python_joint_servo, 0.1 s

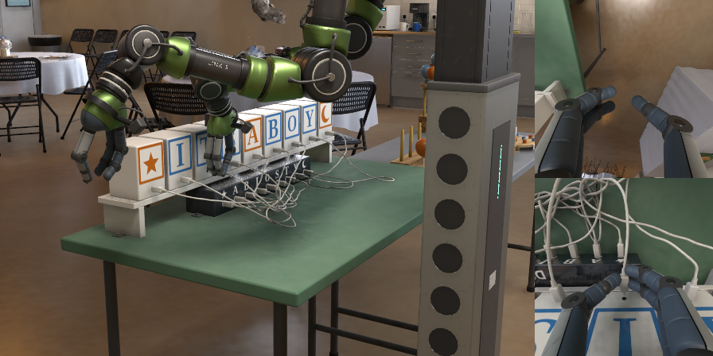R joints -44 25 56 -32 -105 -50, 475 78 916, 5 0 -100, -7 100 0, 5, tips 0 -12 145, 12 10 146, -12 12 148. L joints 51 1 105 -15 -67 -134, 380 590 1022, 26 0 -97, 0 100 -1, 21, tips 0 19 146, 12 -19 146, -12 -19 146. Torso joints 813. Base. Camera -579 1534 1328, 52 -82 -24, -85 -53 -1
right.servo_j([-0.773, 0.440, 0.970, -0.564, -1.828, -0.881])
right.gripper.move(0.005)
right.move_thumb(0.000, -0.012, 0.145)
right.move_index(0.012, 0.010, 0.146)
right.move_middle(-0.012, 0.012, 0.148)
left.servo_j([0.893, 0.013, 1.841, -0.270, -1.168, -2.346])
left.gripper.move(0.021)
left.move_thumb(0.000, 0.019, 0.146)
left.move_index(0.012, -0.019, 0.146)
left.move_middle(-0.012, -0.019, 0.146)
torso.move(0.813)
base.move(0.000, 0.000, 0.000)

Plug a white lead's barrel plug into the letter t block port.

right.servo_j([-0.769, 0.448, 0.955, -0.565, -1.820, -0.881])
right.gripper.move(0.000)
right.move_thumb(0.000, 0.004, 0.138)
right.move_index(0.012, -0.003, 0.142)
right.move_middle(-0.012, -0.004, 0.141)
left.move_thumb(0.000, 0.020, 0.146)
left.move_index(0.012, -0.019, 0.147)
left.move_middle(-0.012, -0.019, 0.147)
